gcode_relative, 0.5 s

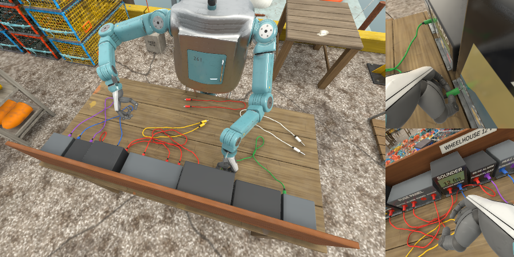R 454 -283 982, 0 82 -57, 74 -38 -56, 15, tips 18 26 107, 17 68 108, 7 43 74. L 611 187 855, 43 -49 -76, 3 -83 56, 2, tips 18 -34 106, 19 -57 107, 7 -45 62. Base. Camera 865 145 1672, -49 -16 -86, -26 96 -3

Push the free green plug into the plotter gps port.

T1 G91 G1 X0.0 Y0.0 Z0.0 A0.0 B0.0 C0.0 S15.1
T2 G91 G1 X3.8 Y0.4 Z0.0 A0.0 B0.0 C0.0 S0.0
T2 M100 (thumb) 1.0 -8.0 -5.1
T2 M100 (index) 2.1 8.3 -7.1
